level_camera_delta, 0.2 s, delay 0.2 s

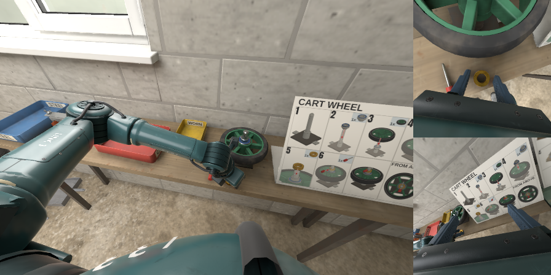R 432 204 135, -3 51 86, 91 37 -19, 110. L 84 485 311, 29 91 30, 72 0 -69, 52. Base. Head 14 43. Camera 1305, 0 68 73, 100 0 0

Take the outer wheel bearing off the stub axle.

R500500500 L500459501500499500500
